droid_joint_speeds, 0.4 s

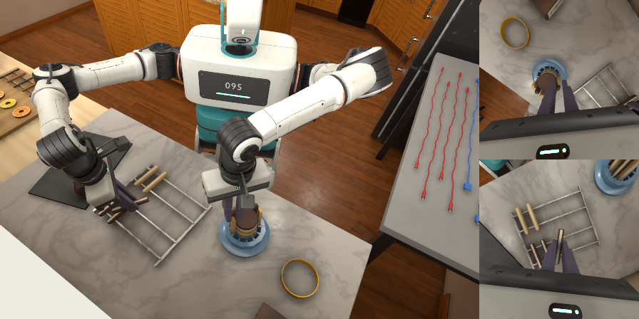R joints 103 41 -89 81 -67 100 -80, 485 -203 974, -16 18 -97, 83 55 -3, 14. L joints 131 11 -122 77 -46 81 79, 490 62 1016, 0 -1 -100, 48 -88 1, 17. Torso joints 288. Base. Camera 812 98 1618, -63 -6 -77, -15 99 5

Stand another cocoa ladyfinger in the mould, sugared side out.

[0.06, 0.16, -0.02, 0.25, 0.26, -0.30, 1.96, 0.92, 0.09, 0.11, 0.15, 0.05, 0.14, -0.01, -0.20, 0.87, 0.000, 0.000, 0.000, 0.000]
